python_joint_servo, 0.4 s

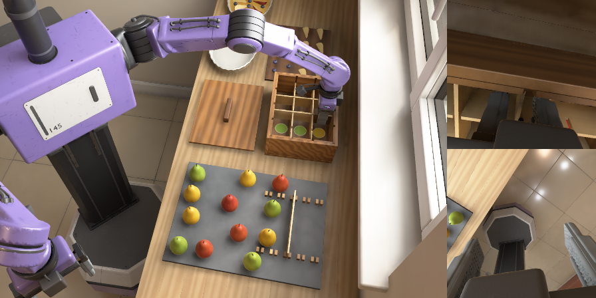R joints 154 4 11 75 21 -97 39, 553 -207 399, 0 0 -100, 0 -100 0, 94. L joints 117 35 -40 69 46 -57 -9, 395 675 58, 0 0 -100, 70 -71 0, 29. Torso joints 811. Base. Camera 929 -111 1205, -45 33 -83, 60 80 -1
right.servo_j([2.690, 0.071, 0.200, 1.304, 0.360, -1.687, 0.687])
right.gripper.move(0.094)
left.servo_j([2.035, 0.613, -0.703, 1.196, 0.795, -0.995, -0.156])
left.gripper.move(0.029)
torso.move(0.811)
base.move(0.000, 0.000, 0.000)

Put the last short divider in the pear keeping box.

right.servo_j([2.692, 0.073, 0.199, 1.307, 0.359, -1.685, 0.686])
left.servo_j([2.146, 0.567, -0.770, 1.253, 0.781, -1.047, -0.130])
